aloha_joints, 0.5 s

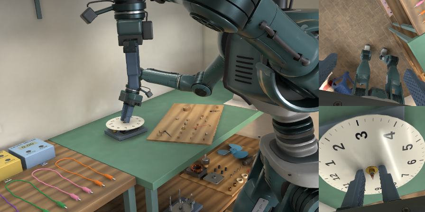R joints 21 43 9 67 55 -87 121, 487 -518 64, 31 23 -92, -61 79 -1, 24. L joints 126 38 -98 105 -59 97 -114, 392 141 410, 0 0 -100, 0 -100 0, 110. Torso joints 448. Base. Camera 352 837 571, -1 -95 -32, -100 3 -5
[2.206, 0.668, -1.716, 1.831, -1.027, 1.690, -1.983, 1.00, 0.372, 0.754, 0.162, 1.176, 0.960, -1.524, 2.120, 0.22, 0.448, 0.000, 0.000, 0.000]

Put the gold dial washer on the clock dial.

[2.206, 0.668, -1.716, 1.831, -1.027, 1.690, -1.982, 1.00, 0.355, 0.796, 0.183, 1.276, 0.986, -1.615, 2.142, 0.24, 0.448, 0.000, 0.000, 0.000]
